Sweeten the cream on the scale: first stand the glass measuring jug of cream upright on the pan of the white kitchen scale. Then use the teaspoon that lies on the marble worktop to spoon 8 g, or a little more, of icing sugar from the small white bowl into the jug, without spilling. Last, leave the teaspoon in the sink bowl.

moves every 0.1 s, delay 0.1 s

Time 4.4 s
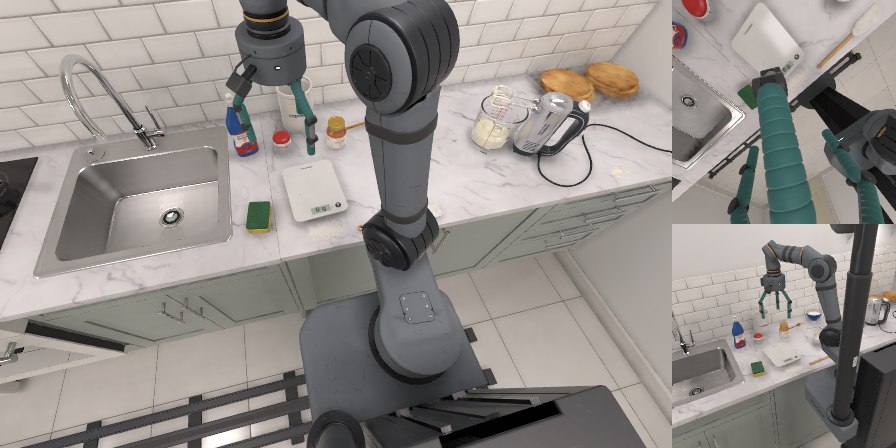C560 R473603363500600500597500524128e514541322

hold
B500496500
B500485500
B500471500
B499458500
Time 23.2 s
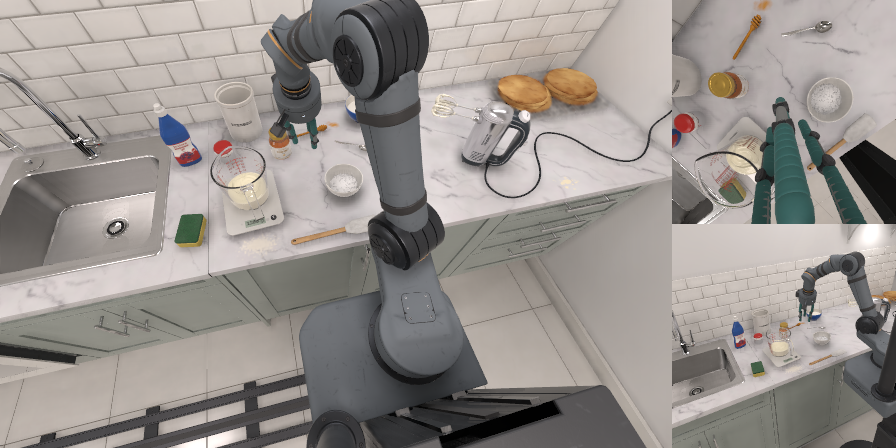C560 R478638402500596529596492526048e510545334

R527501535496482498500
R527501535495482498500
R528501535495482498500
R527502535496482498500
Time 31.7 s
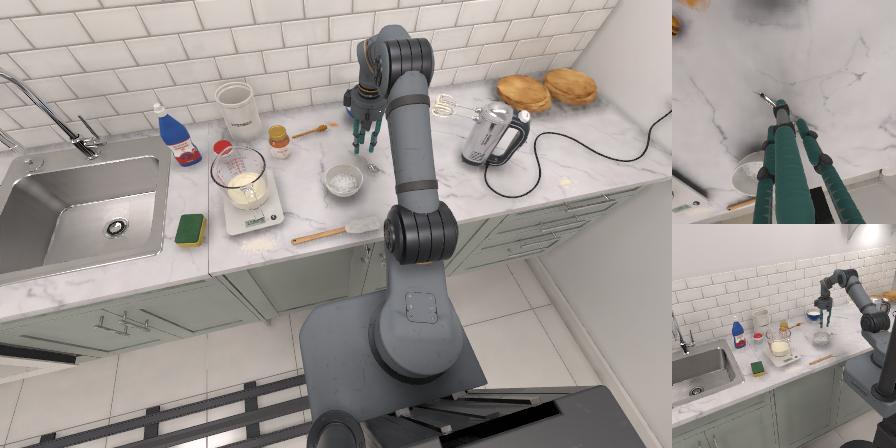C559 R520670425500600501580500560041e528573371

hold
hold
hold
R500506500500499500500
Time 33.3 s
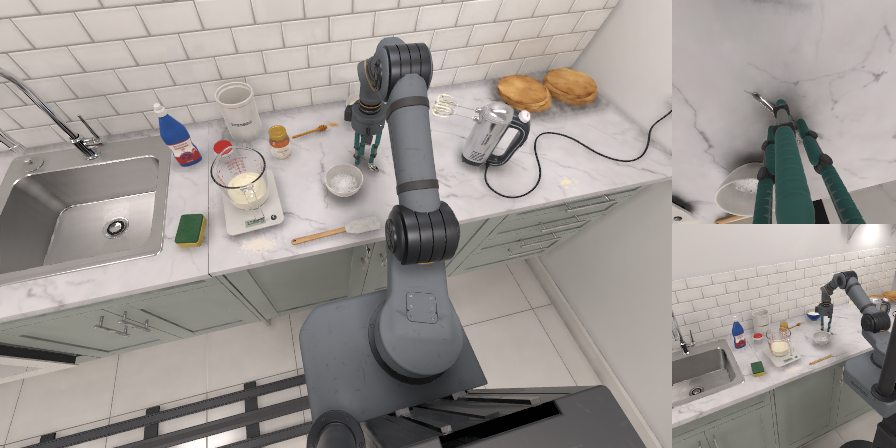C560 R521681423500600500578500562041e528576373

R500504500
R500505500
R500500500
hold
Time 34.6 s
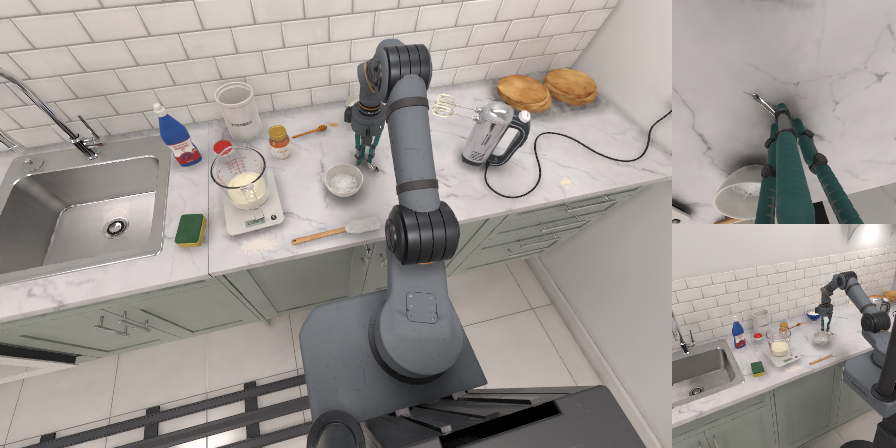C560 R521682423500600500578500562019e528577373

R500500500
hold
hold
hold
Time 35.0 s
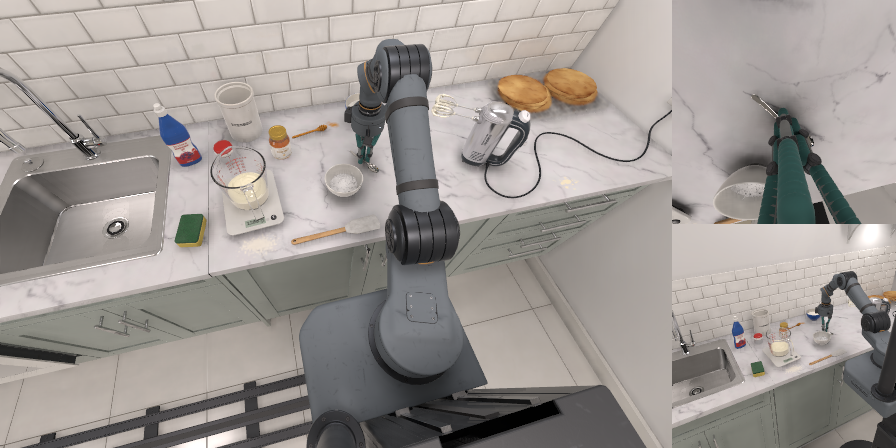C560 R521682423500600500578500562012e528577373

R500500500500500500492
hold
hold
hold
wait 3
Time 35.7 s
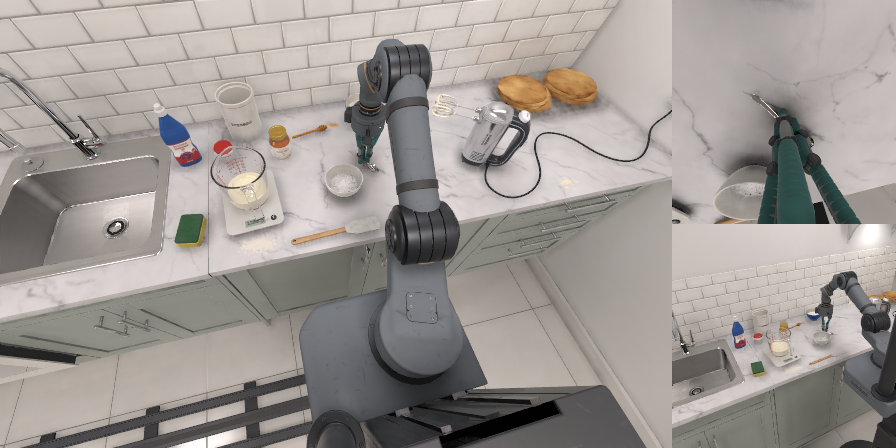C560 R521682423500600500578500562012e528577373

R500491500
R500481500
R500470499
R500463499500502500500
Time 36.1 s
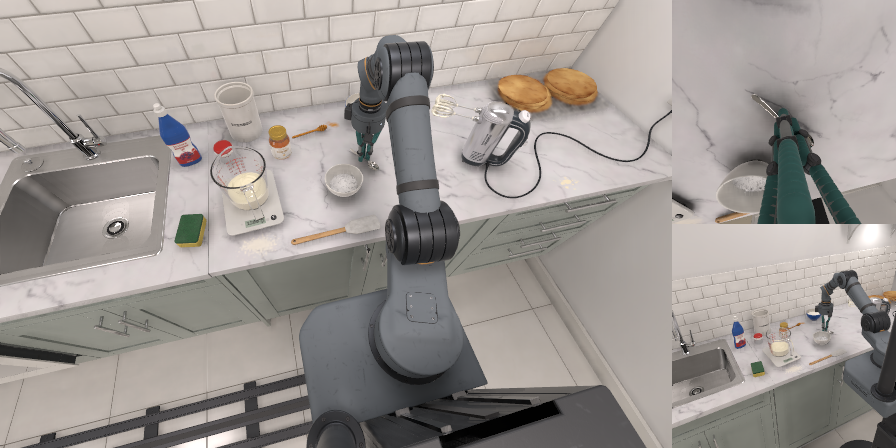C560 R521678423500600500578500562011e528574372

R500464498502507500500
R500471496503512499500
R500482495504515499500
R500491495505517499500
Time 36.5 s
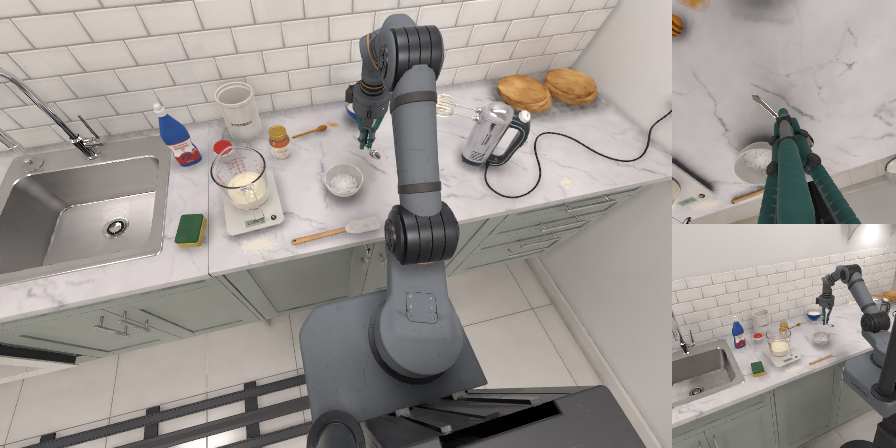C560 R521663422500600504584498554011e528565366

R500494496505518498500
R500494495505518498500
R500494495506517499500
R500494495506517499500
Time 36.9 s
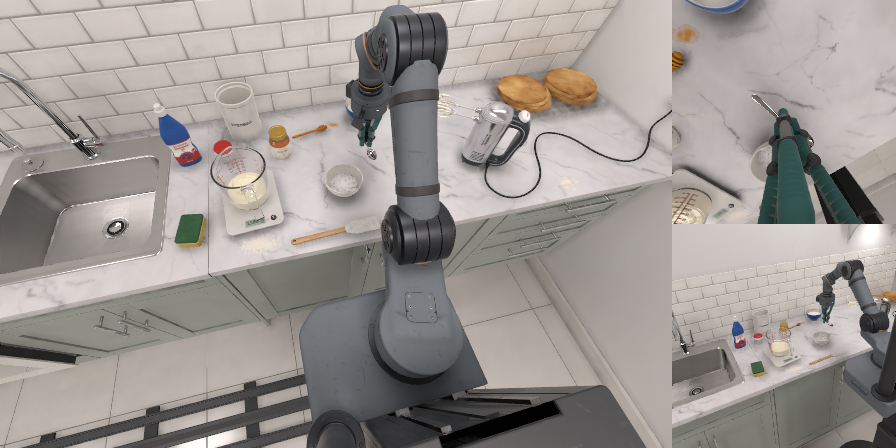C560 R521660419505599512596492526011e526558358

R501494494505518498500
R501494494505518498500
R500494495505517499500
R501493495505518499500
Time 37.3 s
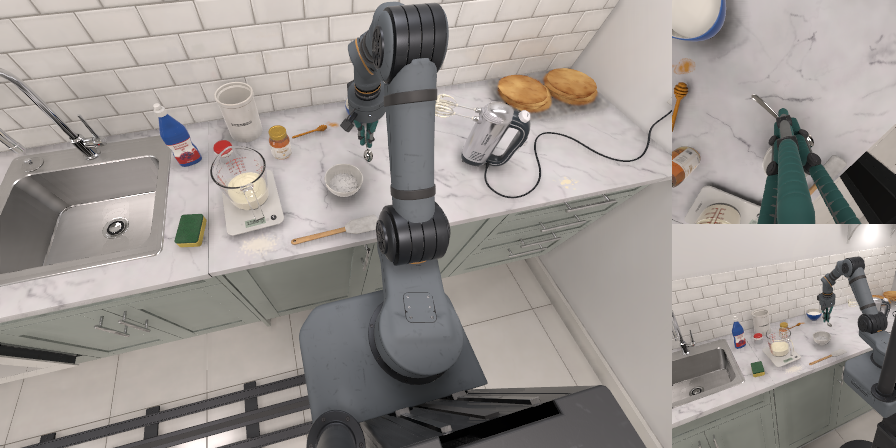C560 R522657417511598519599489499011e523553353

R501494494505518498500
R500494494505518498500
R500494495506518499500
R501494495506518499500
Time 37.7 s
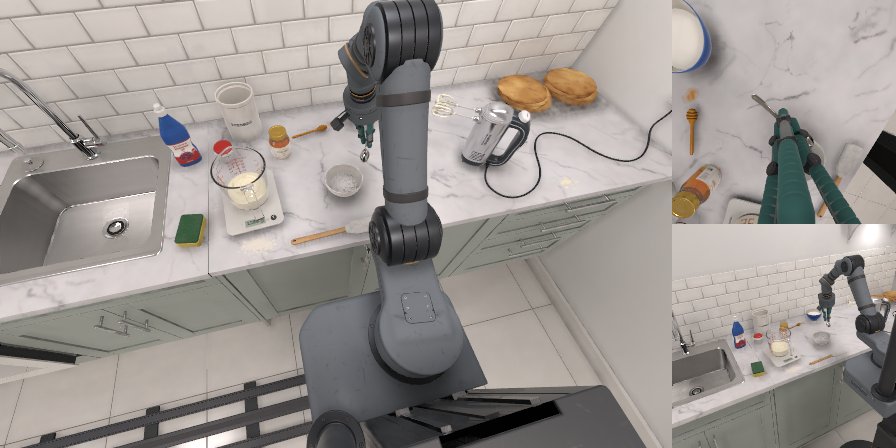C560 R522654415519596523595488471011e519551349

R501494494505518498500
R501494494505518498500
R501494494505518498500
R501494494505518499500
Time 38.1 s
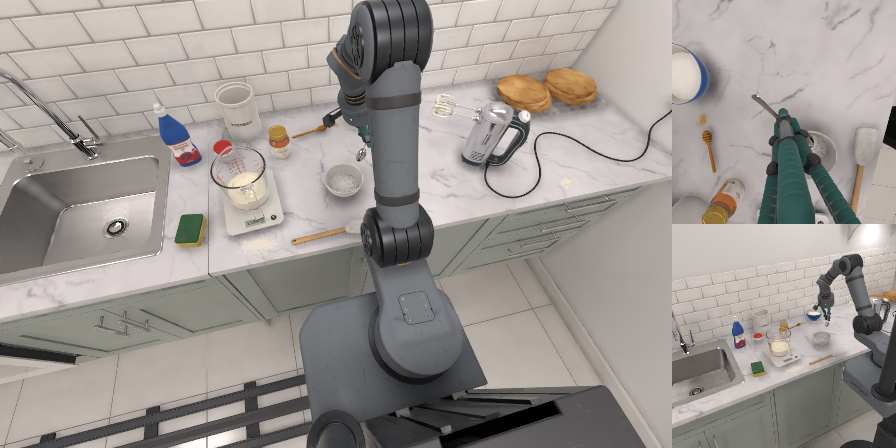C560 R522652413526593525585490449011e515550347

R501494494506517499500
R501494494506517498500
R500494494505518498500
R500494494505518498500
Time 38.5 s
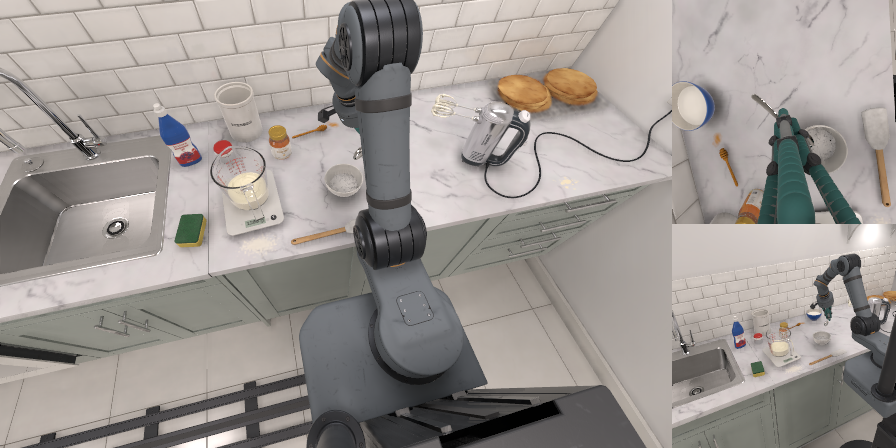C560 R523649410535590525566495425011e510549344

R501494494505518498500
R501494493506518498500
R498497491507516497500
R495500488507514493500
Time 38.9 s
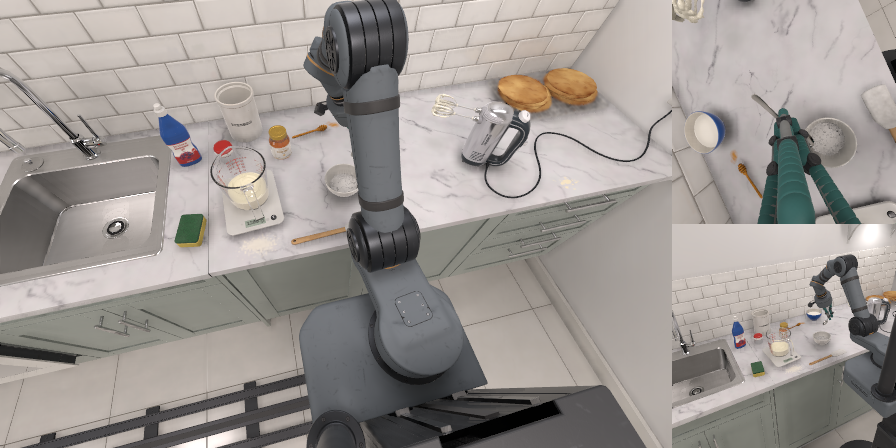C560 R523646407544587522543501410011e505549343

R490506483507510488500
R486511480507505485500
R484512480506502484500
R485511482505500485500
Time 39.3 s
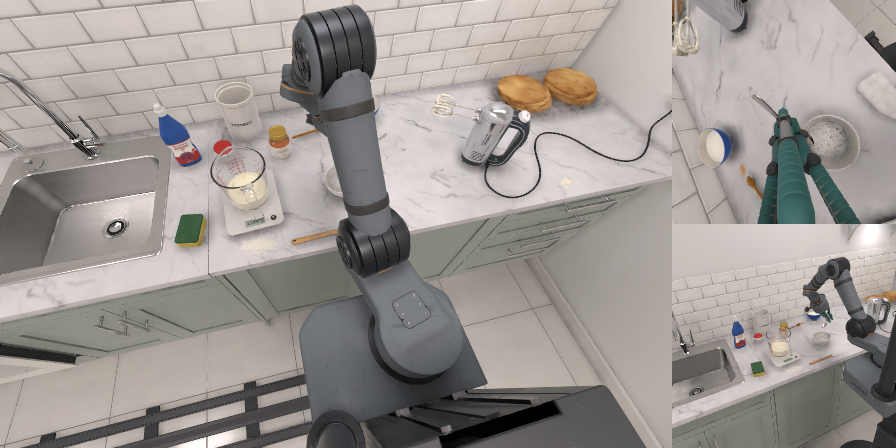C560 R518649399561576524532505405011e491553344

R490509487504500489500
R494506491503500493500
R497503495
R499501499500500499500
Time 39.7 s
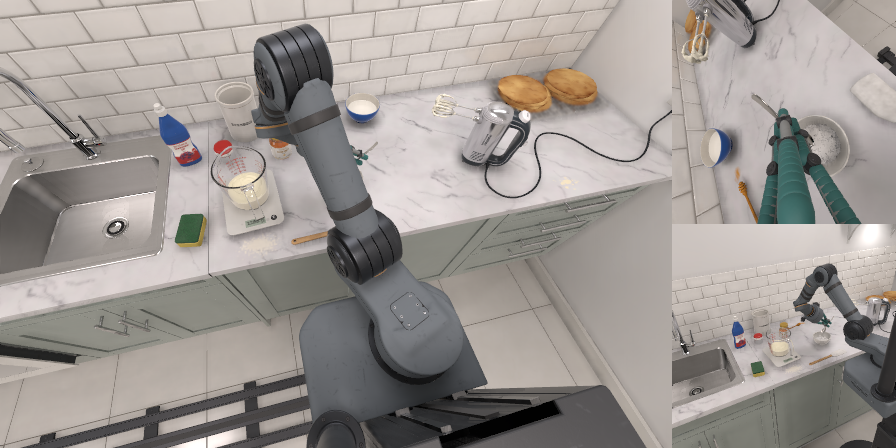C560 R514653394571564528533506406011e482558344

R500500500
hold
hold
R502503499501499498500
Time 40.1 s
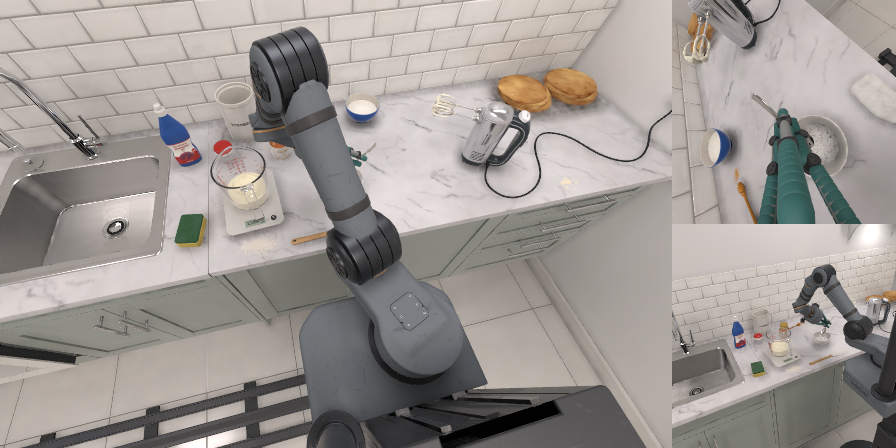C560 R514653394571564528532505406011e482558344

R503507498502498495500
R504511497503496491500
R504514496504495489500
R504519497504496492500
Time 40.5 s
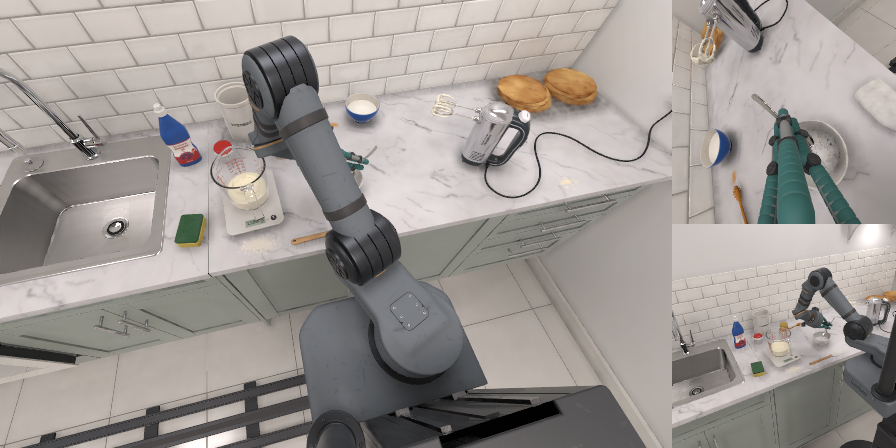C560 R516656393576556533537505407011e478562346

R504522499502498496500
R501520500499499501500
R497516499498500505500
R494510497497500507500
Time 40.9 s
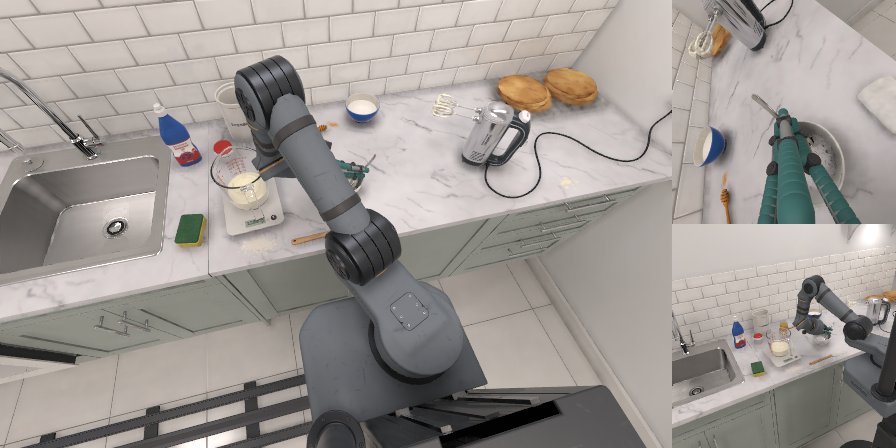C560 R516666392577553536540506408011e472571350

R492506497496500508500
R494504498496500508500
R496503499496500508500
R497503499496500508500
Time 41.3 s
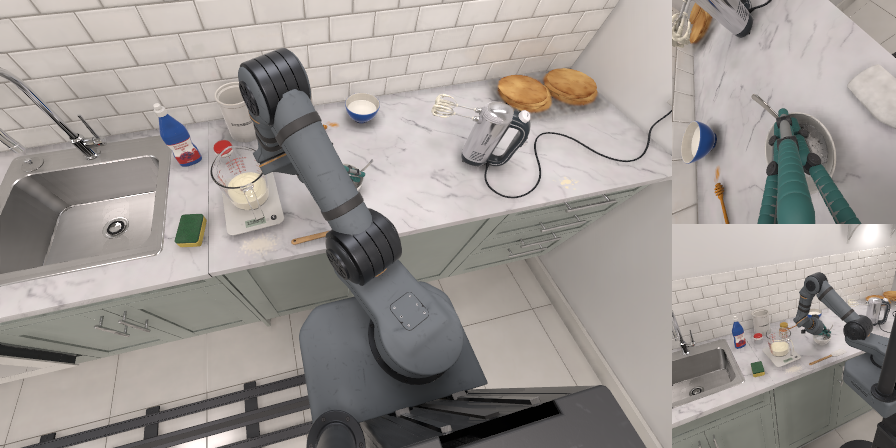C560 R513668392570563534539505408011e476566349

R497503500496500508500
R497503500497500508500
R496502501497500509500
R497502500496500509500
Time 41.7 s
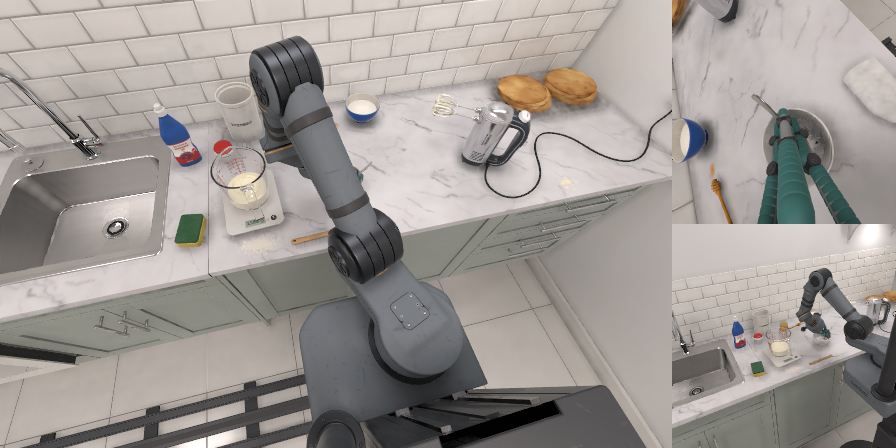C560 R512669391563572531539505408011e480563349

R497502500496501508500
R497502500496501508500
R496502500496500508500
R496501500497500508500
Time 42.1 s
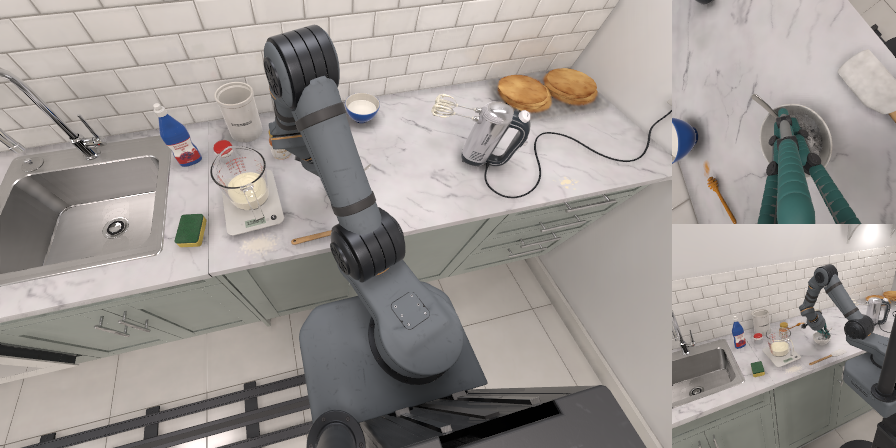C560 R511670392553581526538504407011e486559348

R497500500497500508500
R497500500496500508500
R497500500496500508500
R498499501497500508500
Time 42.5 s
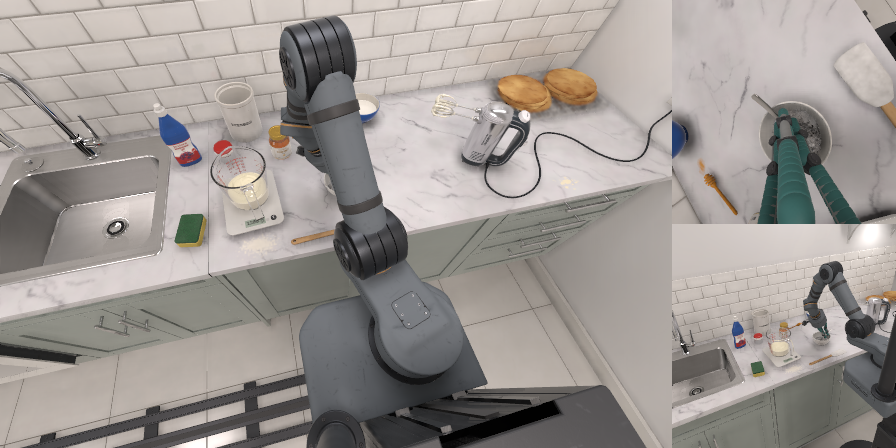C560 R509670391542589520537504407011e493555347

R499499500497500508500
R500499500496500508500
R500499500496500508500
R501498501497500508500
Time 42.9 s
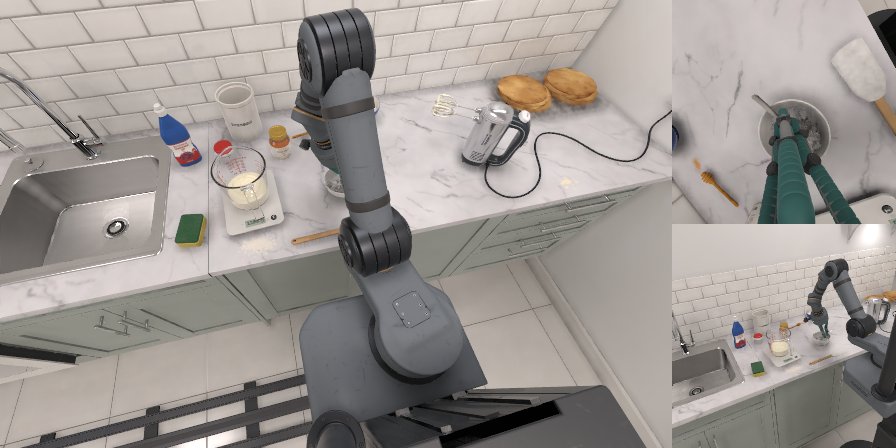C560 R509669392532593516537503407011e498553347

R502498501497500508500
R502499502496500508500
R503498503496500508500
R504498503496500508500
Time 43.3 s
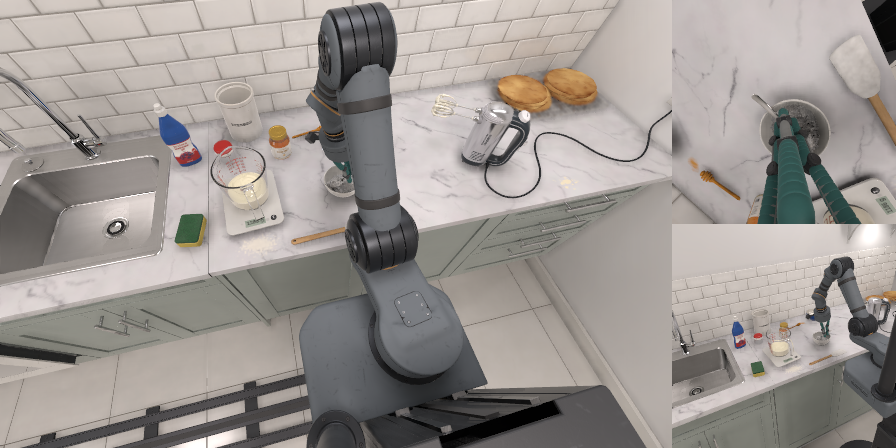C560 R510669392521597511536503407011e505552348

R504498503497500508500
R504498502497500508500
R504498502496500509500
R503499502496500509500
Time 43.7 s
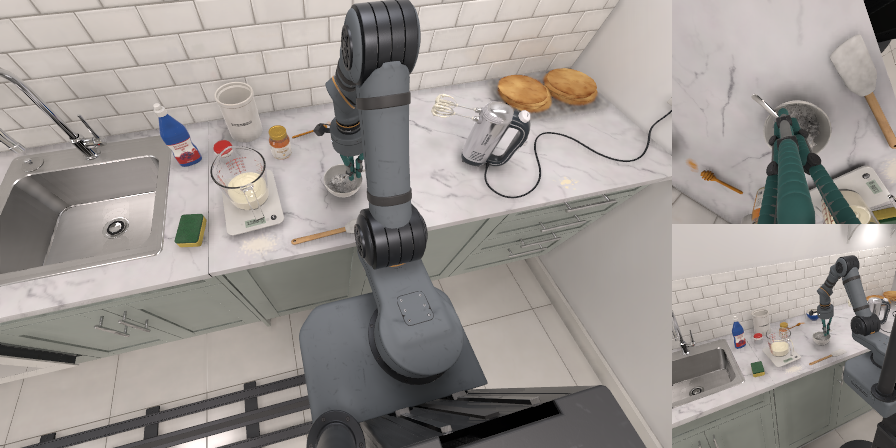C560 R511668393510599506536502407011e513551349

R503499502497500508500
R503498501497500507500
R502498500497500506500
hold
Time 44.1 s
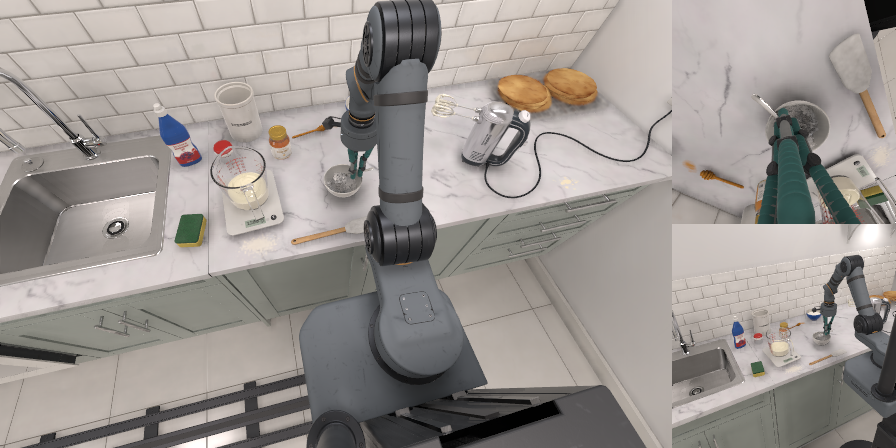C560 R513667394497600501536501407011e521552351

hold
R500500500
hold
hold
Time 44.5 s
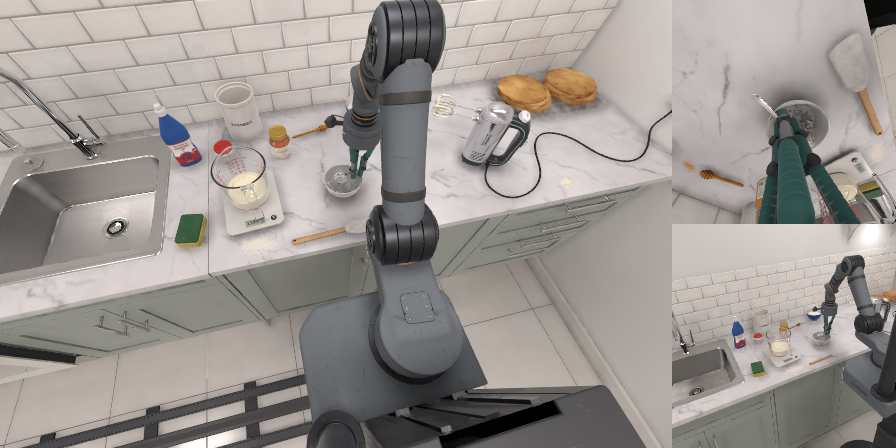C560 R513667394497600500536501407011e521552352

hold
R497494499500500501500
R494487499500501501500
R491479499500502501500
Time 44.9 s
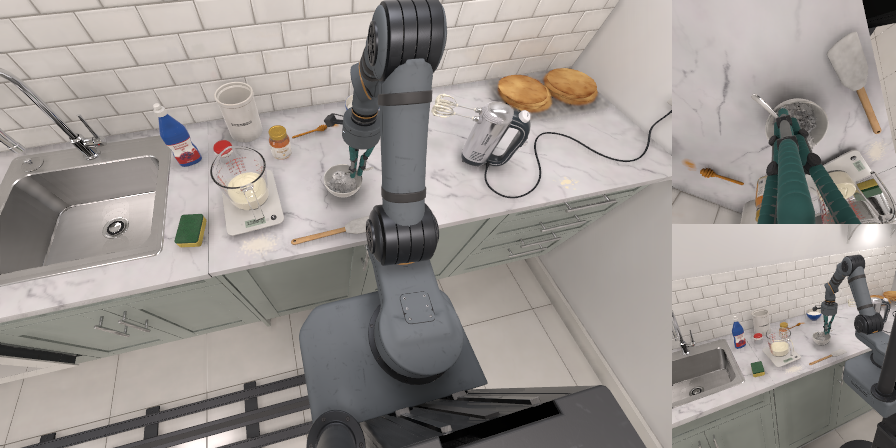C560 R511664394496600500535502406011e521551350

R487473498499502502500
R482468498499502502500
R478467497498502502500
R471471497
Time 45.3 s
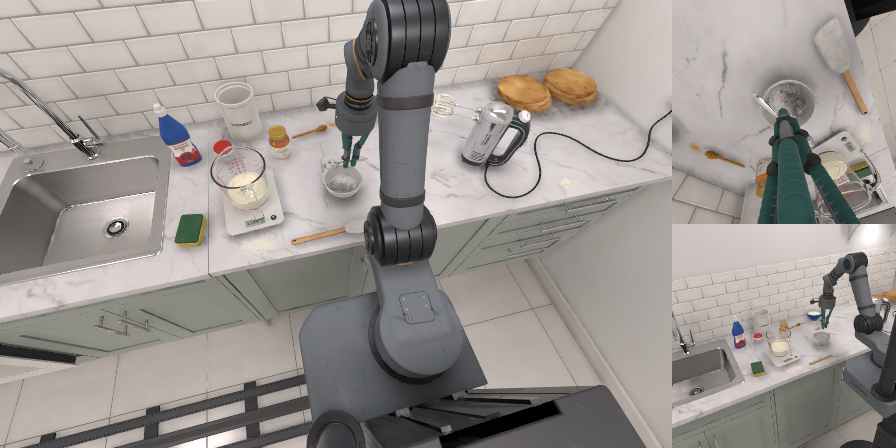C560 R505653393493600500532502405011e520548345

R464477498499498501500
R457485498500495501500
R452492498500493501500
R450496498500492500500
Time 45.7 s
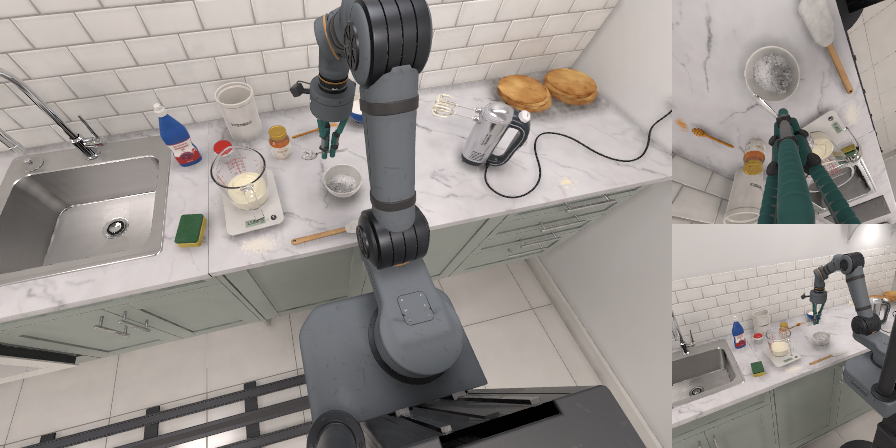C560 R486643392492600498538501407011e510547341

R450497499500492500500
R450498499500492500500
R451497498501492500500
R451497498501492500500
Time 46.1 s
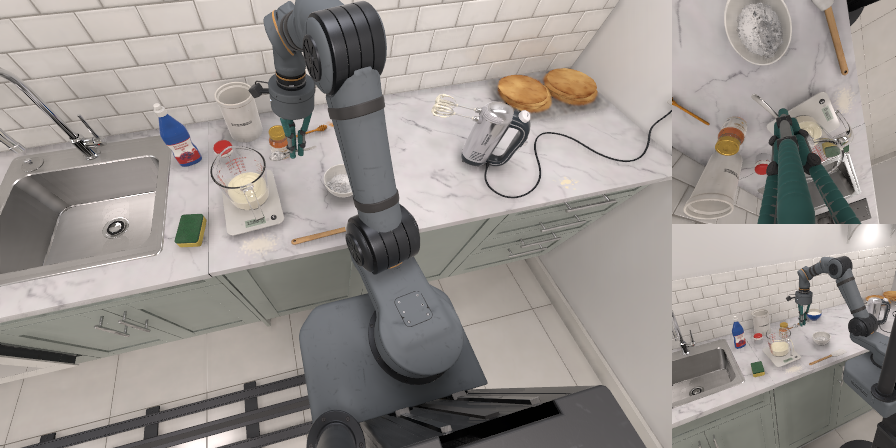C560 R467642391493600497548501412011e500550343

R451497498501492500500
R451497498501492500500
R455496498503493498500
R471495497507495493500
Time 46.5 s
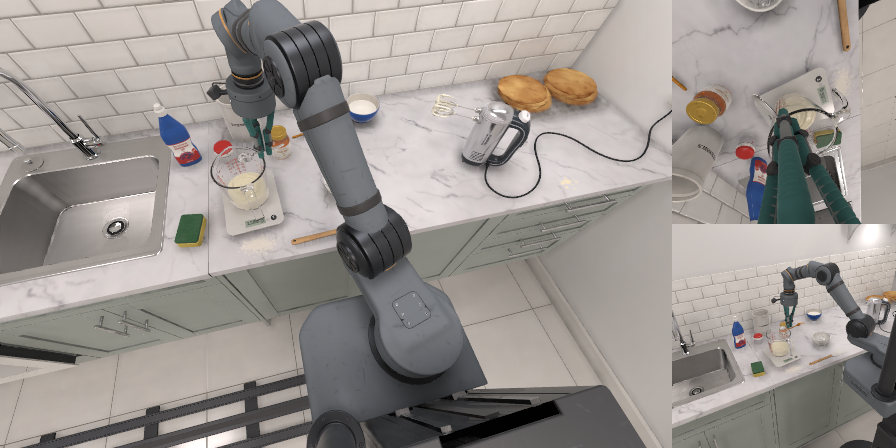C560 R446641390495600498558501418011e486557345

R489494496510498488500
R497492496512500486500
R499492496512500486500
R499493496512500486500
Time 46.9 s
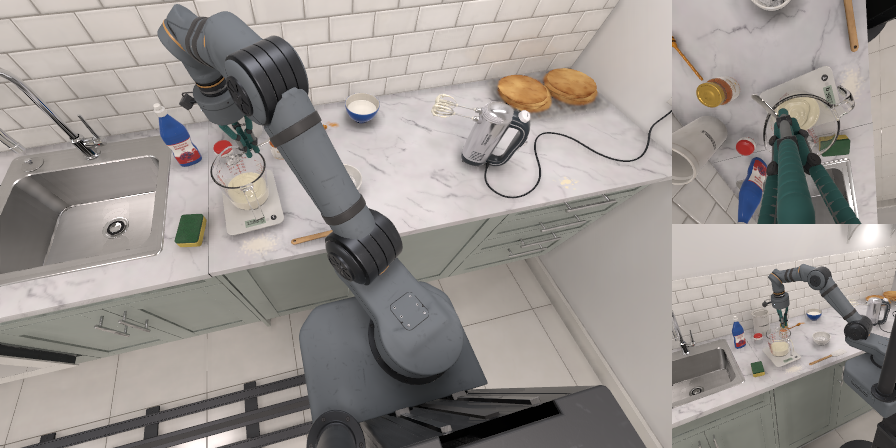C559 R440638388515598515561503421011e472559337

R499493496512500485500
R498493496512500485500
R497493496513500485500
R497494496513500485500
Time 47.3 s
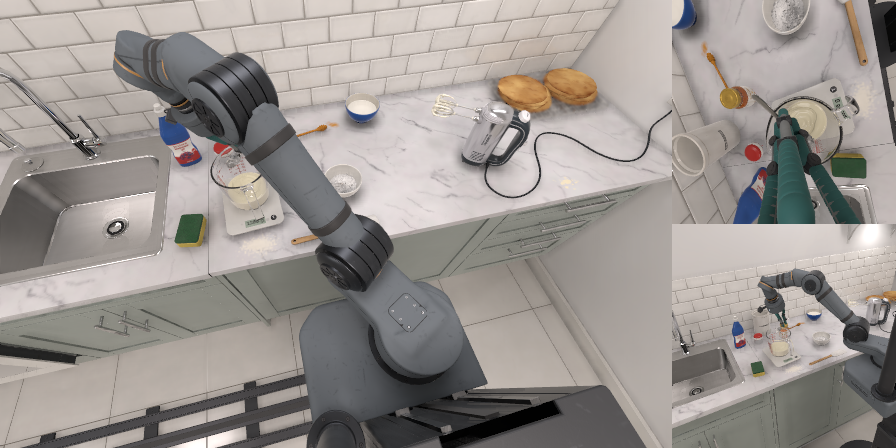C560 R439635387532590530561505421011e465560332

R497494495512500485500
R497495495512500485500
R496495495512500485500
R496495495512501485500
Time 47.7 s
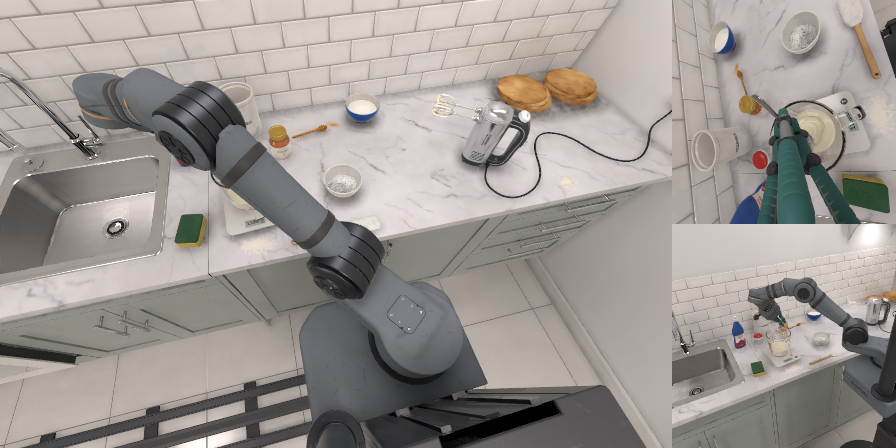C560 R438632385550574546563506422011e453565325

R496495495512500485500
R496496495512500486500
R496496496511500487500
R496496496509500489500
